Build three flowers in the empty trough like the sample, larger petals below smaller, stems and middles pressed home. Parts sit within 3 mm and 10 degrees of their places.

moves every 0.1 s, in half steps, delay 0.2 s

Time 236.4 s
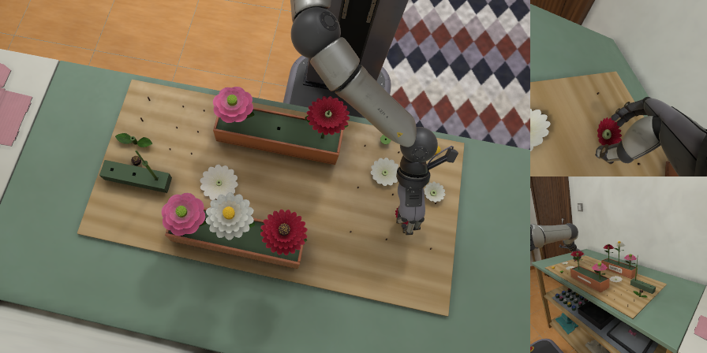C571 R573752315499600499502499400042t513507605i520562606m505562606r492535551e522680385

R459410543500520500500
R447408555502524500500
R437408565502528500500e420428525
R429412574502532500500e412434534
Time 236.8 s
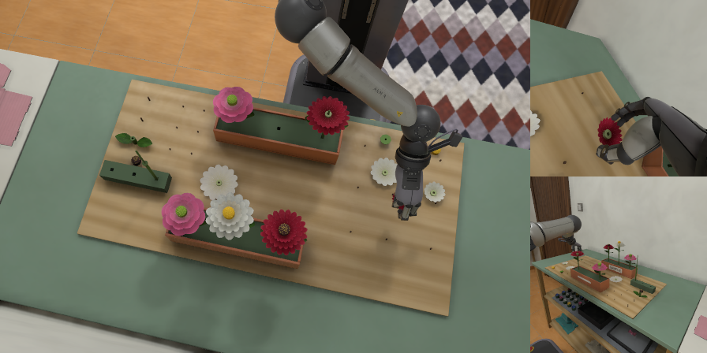C571 R568737320500600499492499400041t513508604i520562606m505562605r492535551e515668386

R422416581502534500500e413438540
R419422584502536500500e411442548
R417426586502534500500t501506500i499496499m500496500e414448555
R417430586502534502500e415454561
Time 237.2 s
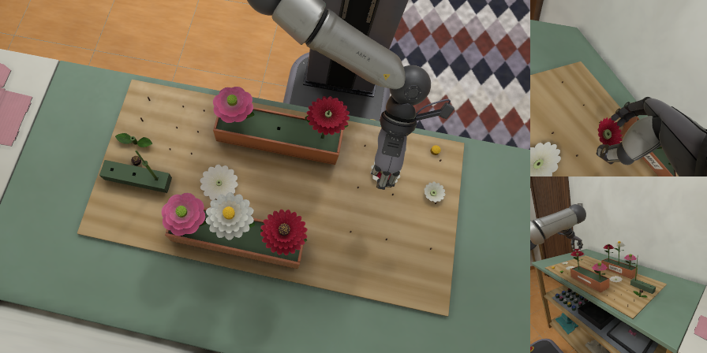C571 R555722332500600499473499404040t513509604i520562606m505562605r492535551e502655391

R415430586502532502500e416460568
R417430586502530500500e415466573
R422434581502526500500e418474576
R429442572502522500500e425484573
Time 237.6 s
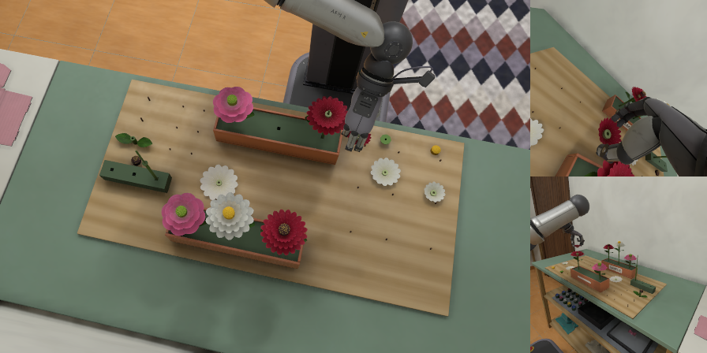C571 R541711345499600499457499410039t513509604i520560605m505560606r492535551e489645400

R443458563502516500500
R458474551502512500500
R473492538
R486504520
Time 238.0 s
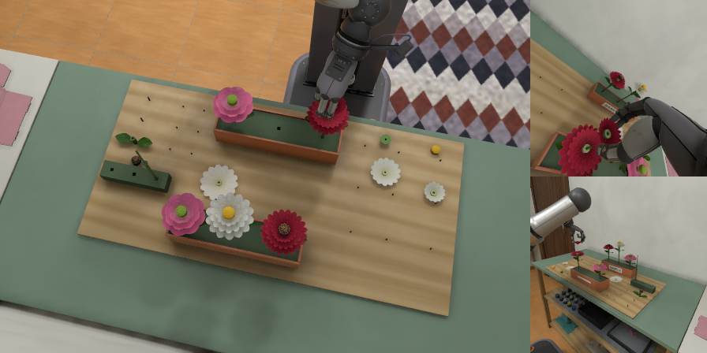C571 R528701357500600499445499416038t513510604i520560605m505560606r492535551e478640412

R495508507502502500500
R500508502
R502506500
hold
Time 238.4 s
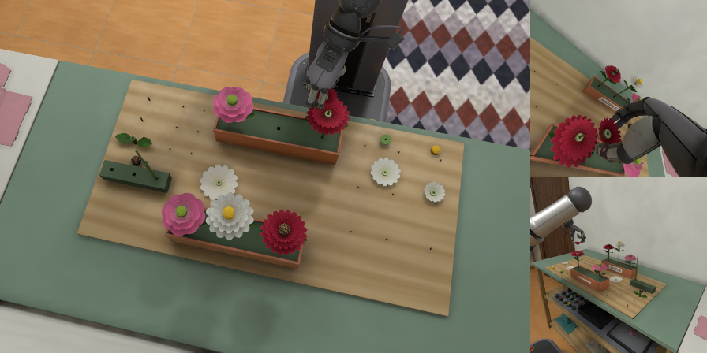C571 R524700361500600500443500418037t513510604i520560605m505560606r492535551e474640416

hold
Rt499504500i500498500
hold
hold
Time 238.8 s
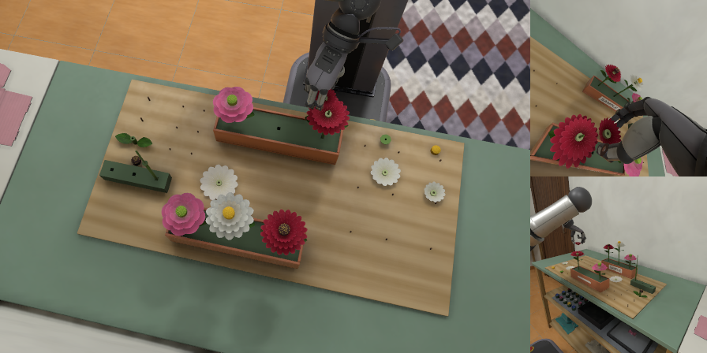C571 R524700361500600501442500418037t513510604i519560605m505560606r492535551e474640416

hold
hold
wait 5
R515512499
R525526497
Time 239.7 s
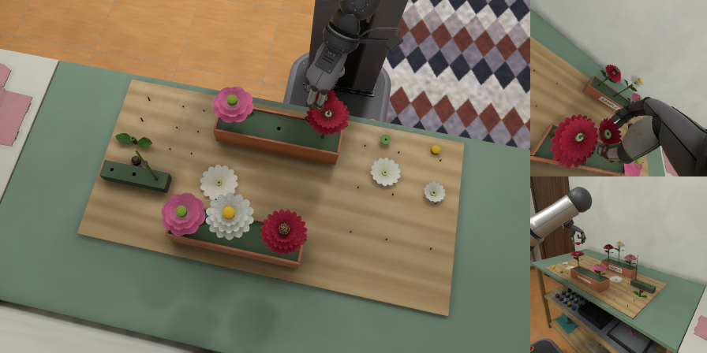C571 R524701361500600501443500418037t512510604i520560605m505560606r492535551e474640416

R529546495
R525556497
R516548499e498528479
R510534502e492526488
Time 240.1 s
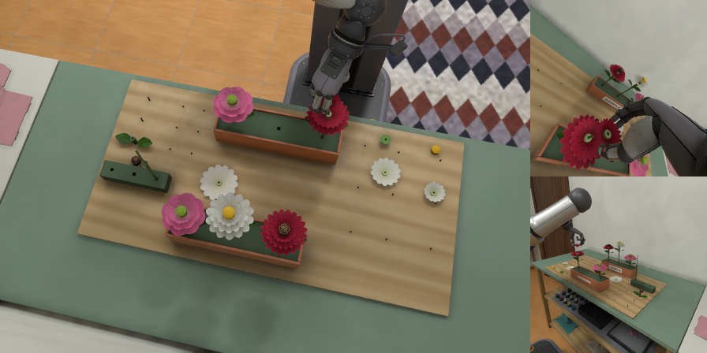C571 R527705361500600501442500418036t512510604i520560605m505560606r492535551e477640413

R506518501
R506510501t501506500i500496500m500496499
R506506503
R503504505
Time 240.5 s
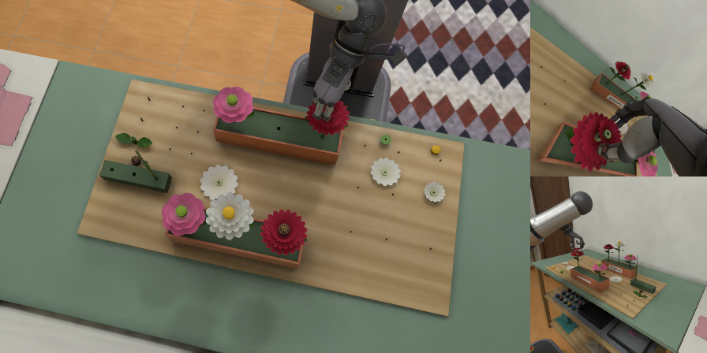C571 R528711360500600501442500418036t512510604i520559605m505560606r492535551e478643410

R502504502
R500502500
R502502498
R504502501
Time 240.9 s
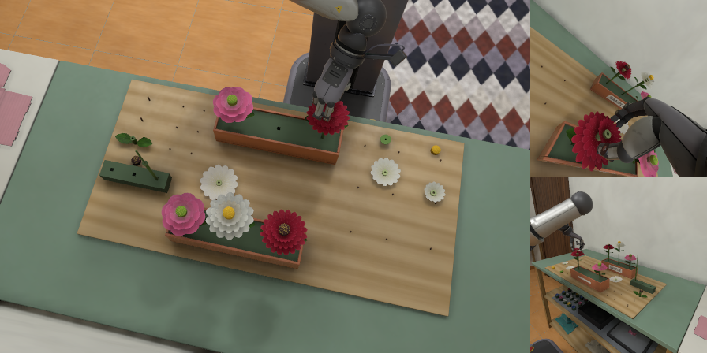C571 R528711361500600501442500418035t513511605i520558606m505559606r492535551e478643409

hold
R503502505
R502502502
R500504500
R502508500
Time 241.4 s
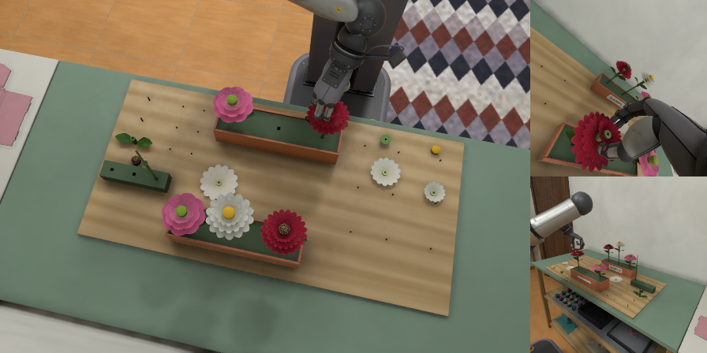C571 R528712360500600501443501418035t513511605i520558606m505558605r492535551e478643409

R504512501
R506516503
R506516503
R506514503
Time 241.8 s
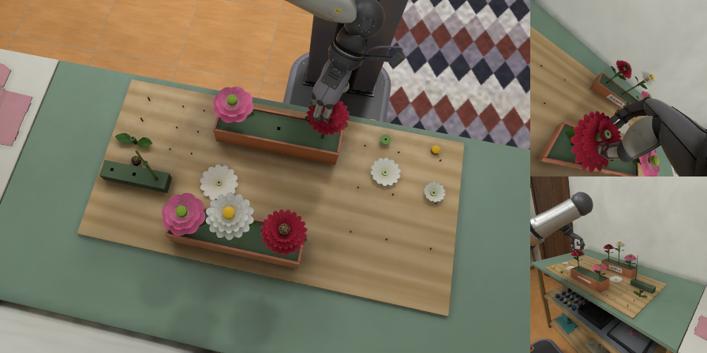C571 R528713360500600501442501418034t513511605i520558606m505558605r492535551e478644409

hold
hold
hold
hold
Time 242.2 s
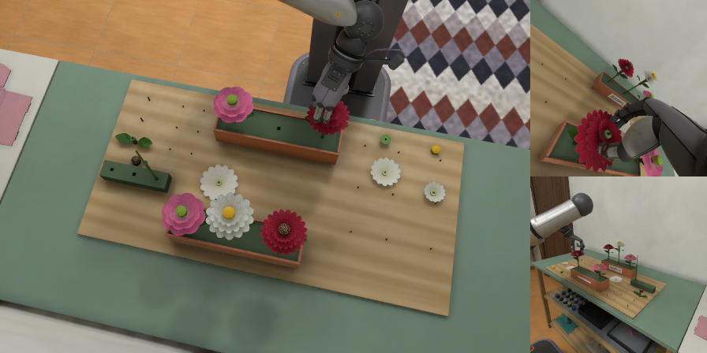C571 R528715360500600501442500418034t513511605i520558606m505558605r492535551e478644408

Rt500502500i500499500m500499500
R504502501t500499500i500499500m500499500
Rt500498500i500501500m500502500
Rt500497500i500503500m500503500
Rt500496500i500505500m500504500
Rt500493500i500512500m500511500r500500501
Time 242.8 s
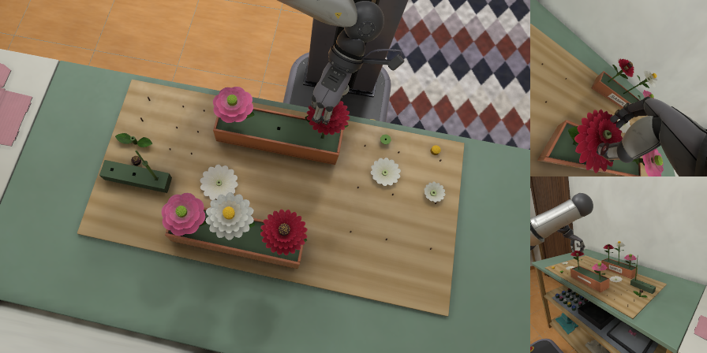C571 R528715360500600501443500418036t513510605i520559606m505559606r492535551e478644408

Rt500491500i500515500m500514500r500499503
Rt500496499i500511499r500499503
Rt500500499r500499503
Rt500502500
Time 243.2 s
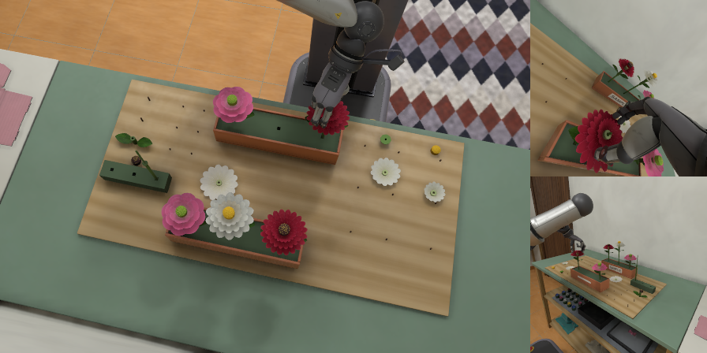C571 R528715360500600501443501418050t513505605i520568606m505567606r492535552e478644408

R504490503r500500501
R504470503500502502500
R500444502500504502500e481490525
R492422500500508500500e477484534
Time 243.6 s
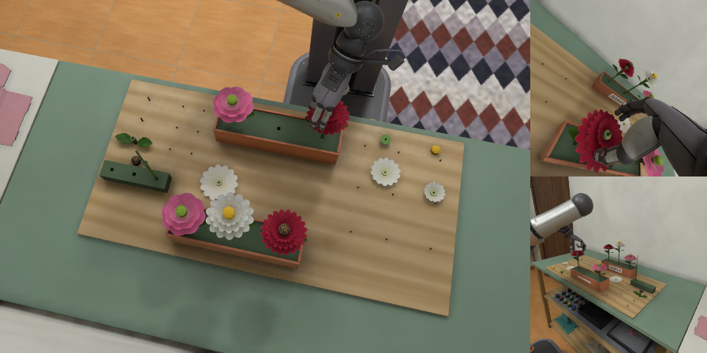C571 R528715360500600501443501418060t513503604i520576605m505575606r492534555e478644408

R471410501500512500500e464486548
R441412499500516500500e452492560
R413434498500520500500e441508566
R389466495500524500500e432526567
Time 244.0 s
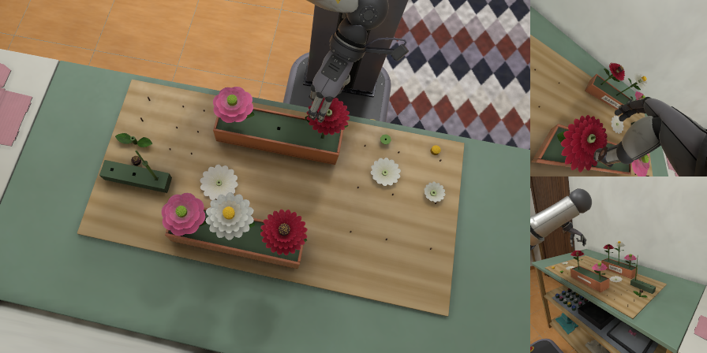C571 R526703360499600501439500421059t513503605i520576605m505575606r492534555e477640413

R377500495500526500500e432542560
R375526495500526502500e437550553
R377544495500528502500e445556544
R381556496500530502500
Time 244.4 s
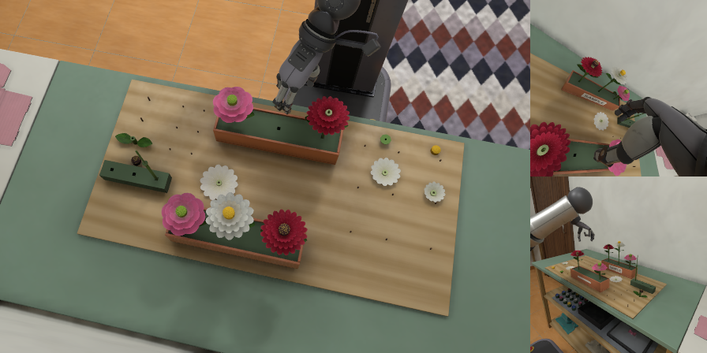C571 R511695359500600501431500428059t513503605i520576605m505575606r492534555e468642423

R383562496500530502500
R385566496500530502500
R387570497500532502500
R389570497500532502500
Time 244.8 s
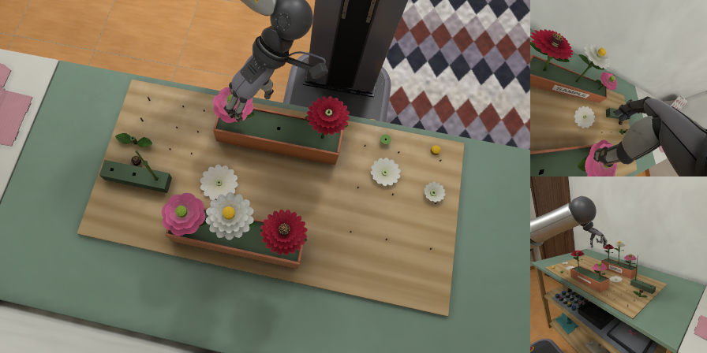C571 R489702358500600501420500440059t513503605i520576605m505575606r492534555e460650430

R389572495498532502500e480548510
R389572495498532500500e485544503
R389572497498530500500e488544498
R387572497500530500500
